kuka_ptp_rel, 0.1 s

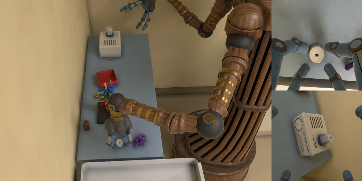R joints 80 24 -55 124 69 -88 46, 646 -327 199, 63 59 -50, 73 -66 16, 195, tips 0 -110 179, 109 0 179, 0 109 179, -109 0 179. L joints 77 77 -99 100 75 -83 84, 610 524 30, 0 0 -100, -51 -86 0, 53, tips 0 37 179, 37 0 178, 0 -36 179, -37 0 179. Torso joints 352. Base. Camera 413 1451 1328, 9 -70 -71, -99 -12 0

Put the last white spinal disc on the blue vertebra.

L: PTP_REL {A1 -0.06, A2 -0.35, A3 -0.24, A4 -0.30, A5 -0.36, A6 0.24, A7 -0.12}
